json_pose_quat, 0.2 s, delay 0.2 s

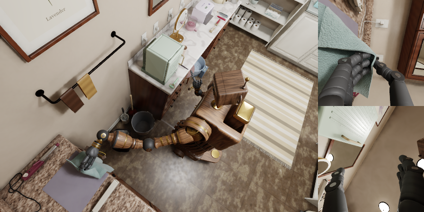R 314 -254 932, 44 9 90, -75 58 31, 126, tips 0 -75 145, 23 74 147, 0 74 147, -23 74 147. L 543 867 981, -16 98 -11, -1 11 99, 4, tips 0 12 145, 23 -9 146, 0 -10 147, -23 -9 147. Camera 197 712 2105, 16 -40 -90, -82 -56 10
{"right": {"position": [0.314, -0.254, 0.932], "rotation": [0.863, 0.064, 0.219, 0.451], "gripper": 0.126, "thumb": [0.000, -0.075, 0.145], "index": [0.023, 0.074, 0.147], "middle": [0.000, 0.074, 0.147], "ring": [-0.023, 0.074, 0.147]}, "left": {"position": [0.543, 0.867, 0.981], "rotation": [0.054, 0.058, -0.743, -0.664], "gripper": 0.004, "thumb": [0.000, 0.012, 0.145], "index": [0.023, -0.009, 0.146], "middle": [0.000, -0.010, 0.147], "ring": [-0.023, -0.009, 0.147]}}

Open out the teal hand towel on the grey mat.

{"left": {"position": [0.538, 0.874, 0.946], "rotation": [0.070, 0.078, -0.759, -0.643], "gripper": 0.002, "thumb": [0.000, 0.011, 0.145], "middle": [0.000, -0.008, 0.146], "ring": [-0.023, -0.008, 0.146]}}
